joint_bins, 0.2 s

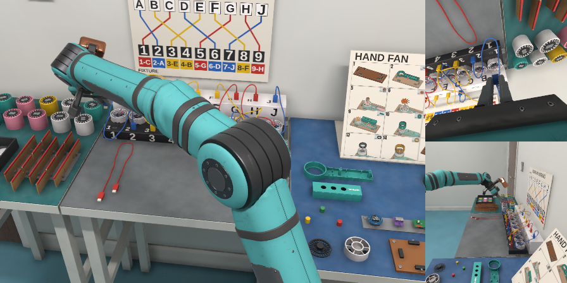R joints -13 25 73 -33 60 62, 995 113 944, 49 -37 -79, 61 79 0, 13. Base. Camera -111 387 1607, 70 -39 -59, -49 -87 0

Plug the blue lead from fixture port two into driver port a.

130 131 132 94 111 148 0 128 128 128
